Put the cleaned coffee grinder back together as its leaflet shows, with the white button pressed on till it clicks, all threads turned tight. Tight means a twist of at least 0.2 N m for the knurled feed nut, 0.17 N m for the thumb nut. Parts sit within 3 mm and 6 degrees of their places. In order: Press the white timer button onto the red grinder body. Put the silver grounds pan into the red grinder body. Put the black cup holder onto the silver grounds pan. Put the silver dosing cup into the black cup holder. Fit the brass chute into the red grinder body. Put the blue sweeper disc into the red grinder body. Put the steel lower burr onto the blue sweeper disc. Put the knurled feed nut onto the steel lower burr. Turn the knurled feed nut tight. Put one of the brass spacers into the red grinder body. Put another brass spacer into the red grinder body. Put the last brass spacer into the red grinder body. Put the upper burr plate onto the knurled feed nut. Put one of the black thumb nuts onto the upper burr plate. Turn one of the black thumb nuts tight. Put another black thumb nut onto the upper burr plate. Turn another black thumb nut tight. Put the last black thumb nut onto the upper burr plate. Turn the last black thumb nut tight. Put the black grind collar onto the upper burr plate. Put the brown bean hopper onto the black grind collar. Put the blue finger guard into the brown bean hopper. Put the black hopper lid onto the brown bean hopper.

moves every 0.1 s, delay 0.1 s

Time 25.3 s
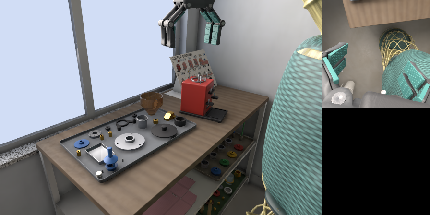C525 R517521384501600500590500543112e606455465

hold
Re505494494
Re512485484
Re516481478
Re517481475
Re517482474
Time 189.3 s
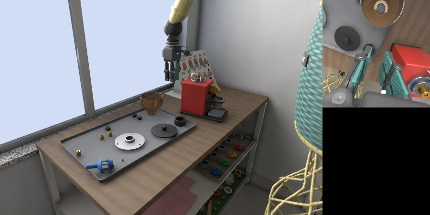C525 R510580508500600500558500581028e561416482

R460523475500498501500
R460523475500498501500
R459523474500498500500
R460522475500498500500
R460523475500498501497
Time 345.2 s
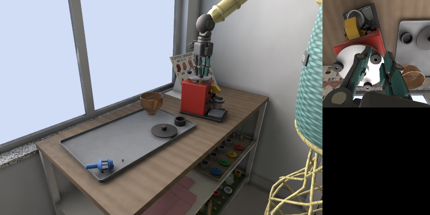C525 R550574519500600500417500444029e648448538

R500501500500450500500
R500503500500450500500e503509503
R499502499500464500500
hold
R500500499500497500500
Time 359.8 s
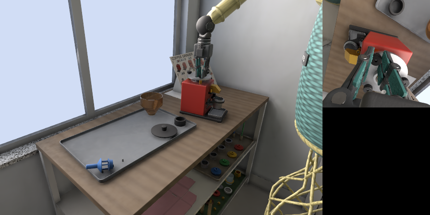C525 R550576519500600500421500561020e644445537

R500500499500551500500e490487494
R500500499500550500500e489486493
R500500499500550500500e488486492
R500500499500552500500e486485491
R500500499500553500500e484483490
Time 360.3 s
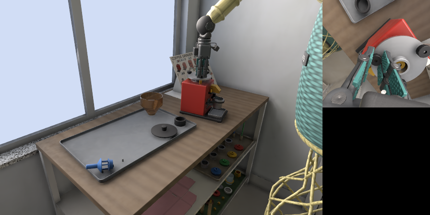C525 R550576519499600499506501600020e639438533

R500500499500553499500e482482489
R500500499500553499500e480481487
R500500499500554499500e478480485
R500500499500555499500e475478483
R500499499500555499500e472477481
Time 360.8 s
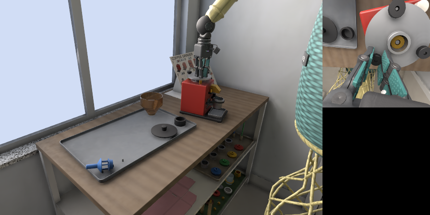C525 R550576519500600499588501547020e629427527

R500499499500557499500e469477478
R500498499501549499510e473480479
R500495499501526499509
R500493499500498500500
R500496500500468500500
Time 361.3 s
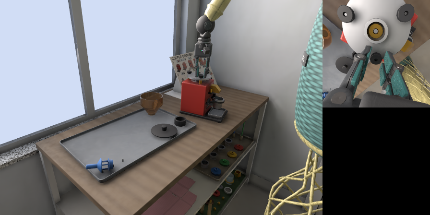C525 R550575519500600500596500473029e617417517

R501499501500449500500e527521521
R500500501500444500500e531525523
R499500500500444500500e527525520
R499500498500446500500e522523517
R499500498501447500500e520521515
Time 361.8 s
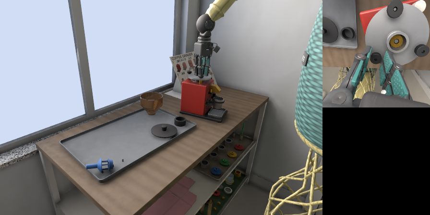C525 R550575519500600499578501563029e630427527

R500500499501447500500
R500500500500447500500e516519511
R500500500500448500500e516520511
R500500499500449500500e513517509
R500500499500449500500e511515507
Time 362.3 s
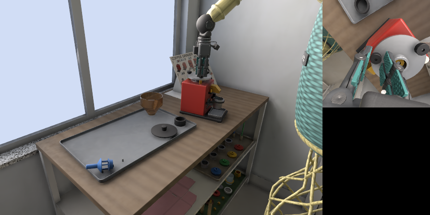C525 R550575519500600500488500599029e640438533

R499499499500449500500e510515507
R500499499500449500500e509514506
R500500499500449500500e508513505
R500500499500450500500e508513505
R500500499500450500500
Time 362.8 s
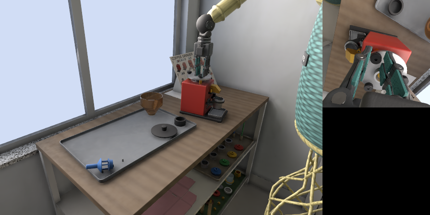C525 R550575519500600500411500546029e646446537

R500500499500449500500e506510504
R500500499500449500500e507512504
R500500500500449500500e506510504
R499499500500449500500e504508503
R499499499500450500500e505509503
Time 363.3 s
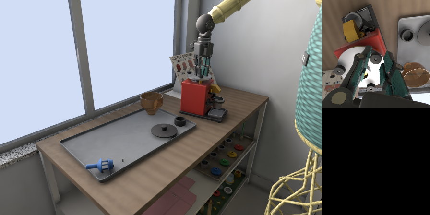C525 R550575519500600500412500452029e649451539

R500500499500450500500
R500502499500449500500e503508503
R500505499500450500500
R500505499500465500500
R500502500500485500500
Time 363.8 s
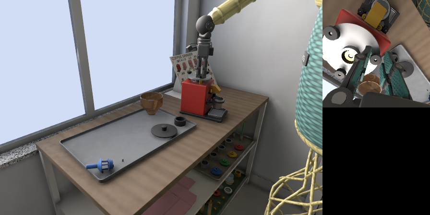C525 R550576519500600500486500401029e651456541

R500499499e503504501
Re503503501
hold
hold
R500500499500500500483
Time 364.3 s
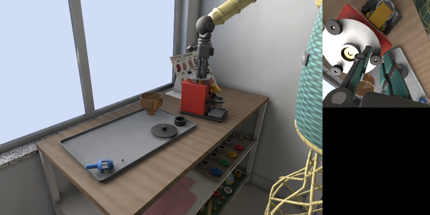C525 R550576519500600500493500400029e651457541

hold
hold
hold
R500499499500501500500
R500499499500516500500
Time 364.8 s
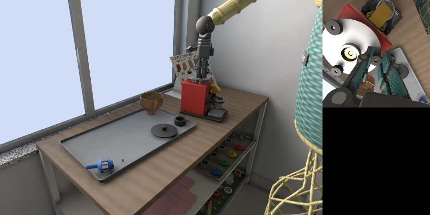C525 R550576519500600500493500400020e651457541

R499499499500536500500e496495498
R499499499500548500500
R499499499500551500500e496494498
R500499499500551500500
R500499499500550500500e496493498
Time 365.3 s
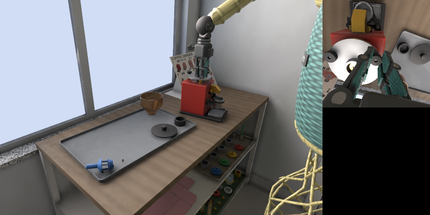C525 R550576519500600500426500432020e650454540

R500499499500550500500e496494498
R499499499500551500500e494492497
R499499499501551500500e494492497
R499499499501551500500
R499499499500551500500e492489496
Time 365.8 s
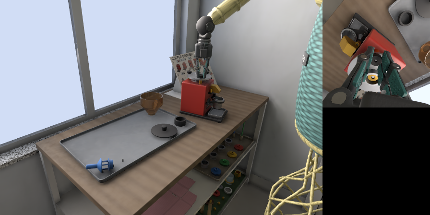C525 R550576519500600500401500513020e647450539

R499499499500551500500
R500499499500551500500e492489495
R499499499500551500500
R500499499500550500500e491488494
R499499499500550500500e492490495
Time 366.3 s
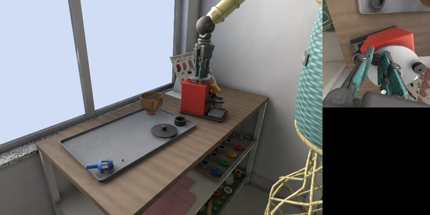C525 R550576519500600500455500589020e643443536

R500499499500551500500
R500499499500551500500e487484492
R499499499500551500500e487485492
R500499499500552500500e485484490
R500499499500553500500e482481487
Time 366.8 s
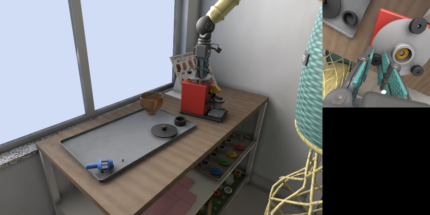C525 R550577519500600500557501582020e637436532

R500499499500553500500e482482487
R500499499500553499500
R500499499500554499500e475479483
R500499499500554499510e474479482
R500496499501536500509
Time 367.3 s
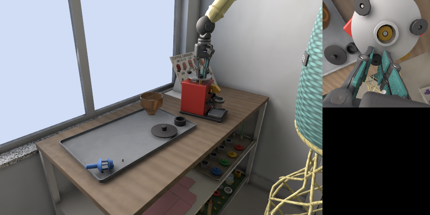C525 R550577519500600499600500494020e626425525

R500493499e497491493
R500494499500483499500e515507507
R501498500500458499500e524518517
R500500501500447500500
R499500500500446500500e524522517
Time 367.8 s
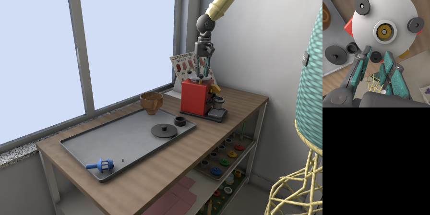C525 R550575519500600500599500513029e627424524

R499500499500447500500
R500499499500446500500e519520513
R500499499500447500500e517520512
R500500500500448500500e515519511
R500501500500449500500e513517509
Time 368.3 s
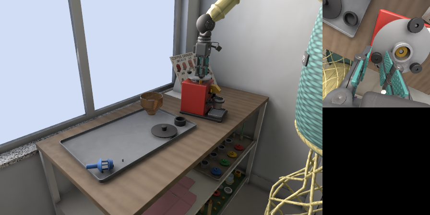C525 R550575519500600500540500591029e638435532

R500500499500449500500e511516508
R500499498500449500500e510515507
R500499499501449500500e509513506
R500500499500449500500e508513505
R499500500500449500500e508512505
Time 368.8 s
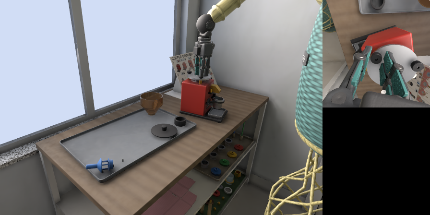C525 R550575519500600500446500584029e645444536

R499500500500449500500e507512505
R500500499500449500500e506511504
R500500499500449500500e507511504
R500502499500449500500
R500504499500449500500e503511504
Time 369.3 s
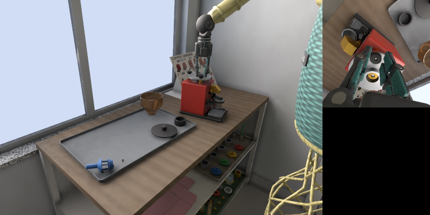C525 R550575519500600500400500503029e649450539

R500505499500459500500e503511504
R500503499500480500500e501504502
R500500499500495500500
hold
hold
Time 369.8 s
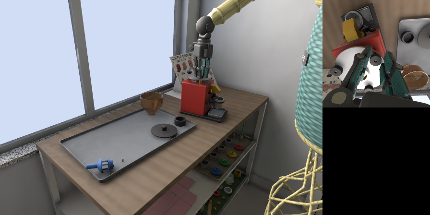C525 R550577519500600500410500457029e649454540

R500500500500500500483
R500500500
hold
R499499499
R499499499501510500500
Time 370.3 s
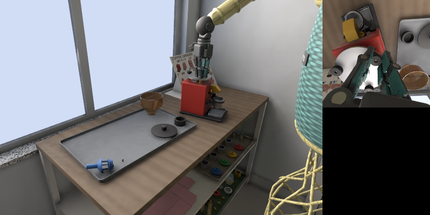C525 R550577519500600499410500457020e649454540

R499499499501530500500e497495498
R499499499500546500490
R499499499500551501500e496492497
R500499499500551500500
R500499499500551500500e495491497
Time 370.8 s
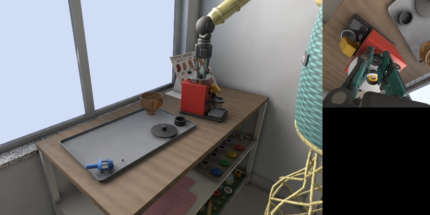C525 R550577519500600500403500524020e648451539

R499499499500551500500e495492497
R499499499500552500500e493490496
R499499499501552500500e492489495
R499500499500491500500
hold
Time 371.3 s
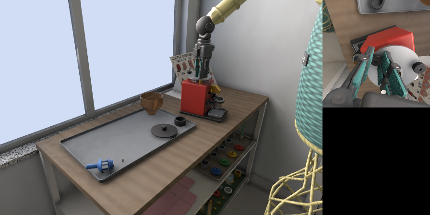C525 R550577519500600500456500590020e644445537

hold
hold
hold
R499499499500520500500e500498500
R499498498500542500500
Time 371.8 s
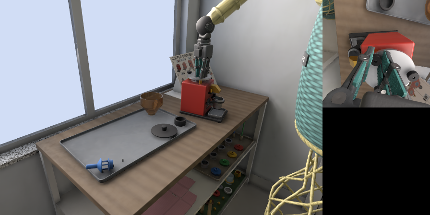C525 R550577519500600500438500578020e645446537

R499498498500550500500e493487495
R500499499500485500500e504505502
hold
R500500499
hold
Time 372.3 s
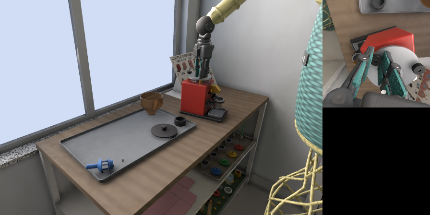C525 R550577519500600500450500587020e644445537

hold
R499497499500499500510
R499494499500499500507
R498488497500500500500
R495484494500503500505
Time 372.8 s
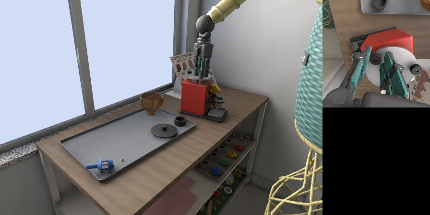C525 R550575519500600499449500586027e645445537

R489485490500509500500e490490495
R483489486500515500517e480488494
R481493484500518500500e475487493
R481494483500518500510e473487492
R481497483500518500500e472488492
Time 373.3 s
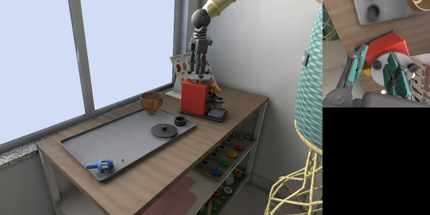C525 R542569513500600500471500596050e637439534

R482502484500519500510e470491493
R482508484500519500500e467493493
R482515484500518500500e463496492
R482527484500517501503e457502492
R483538485500517501500e453509494
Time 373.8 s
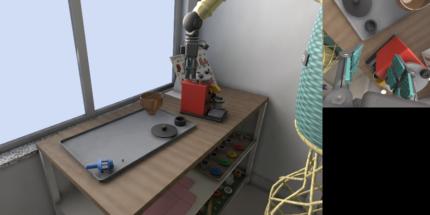C525 R533572505501600500503500600066e619434529

R485546488500515501500e451516495
R488550490500512501500e452521495
R490552491500510501500e453525495
R491551491500510501500e455528494
R490551492500510501500e457530493
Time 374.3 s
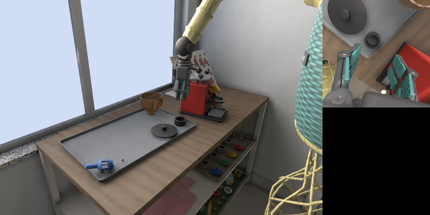C525 R525600497501600500531500595069e591443526

R491550492500508501500e460530492
R494542495500505501500e468528493
R497530498e480521496
R500515499e491512499
R501504500
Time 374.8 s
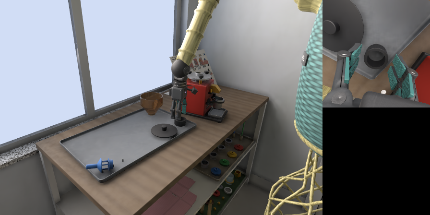C525 R521623494500600500541500591069e572458522

hold
hold
hold
R502501499
R503501499
R504502499501501500500
